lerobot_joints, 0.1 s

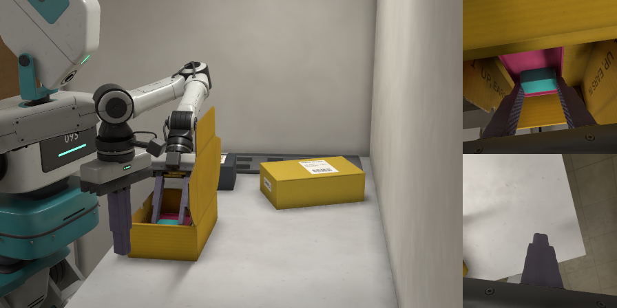R joints 122 49 -103 94 -69 100 -125, 461 -273 936, 0 0 -100, -18 -98 0, 0. L joints 117 58 -117 135 -81 36 -3, 364 54 847, 18 -65 -74, 96 26 0, 51. Torso joints 202. Base. Camera 1079 -1151 1411, -40 87 -28, 91 41 -1
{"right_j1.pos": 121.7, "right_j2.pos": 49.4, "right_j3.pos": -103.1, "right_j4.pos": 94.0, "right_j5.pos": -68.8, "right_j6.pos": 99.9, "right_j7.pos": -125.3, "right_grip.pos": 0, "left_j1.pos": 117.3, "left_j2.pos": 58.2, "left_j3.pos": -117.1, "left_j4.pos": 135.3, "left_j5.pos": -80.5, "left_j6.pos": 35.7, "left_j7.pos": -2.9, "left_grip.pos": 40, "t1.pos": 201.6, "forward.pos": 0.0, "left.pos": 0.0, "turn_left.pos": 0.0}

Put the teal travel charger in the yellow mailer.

{"right_j1.pos": 121.7, "right_j2.pos": 49.4, "right_j3.pos": -103.1, "right_j4.pos": 94.0, "right_j5.pos": -68.9, "right_j6.pos": 99.8, "right_j7.pos": -125.3, "right_grip.pos": 0, "left_j1.pos": 117.3, "left_j2.pos": 58.1, "left_j3.pos": -117.1, "left_j4.pos": 135.2, "left_j5.pos": -80.7, "left_j6.pos": 35.8, "left_j7.pos": -2.7, "left_grip.pos": 52, "t1.pos": 201.6, "forward.pos": -0.1, "left.pos": 0.0, "turn_left.pos": 0.0}
